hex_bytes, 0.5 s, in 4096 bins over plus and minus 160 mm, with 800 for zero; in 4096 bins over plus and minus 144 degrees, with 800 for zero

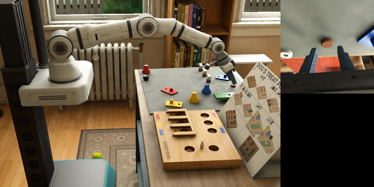R 487 703 1555, 49 87 8, -15 -1 99, 41. Base. Camera 751, 0 45 89, 100 0 0

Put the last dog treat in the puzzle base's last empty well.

8507FD9028018007FFA1A800800800
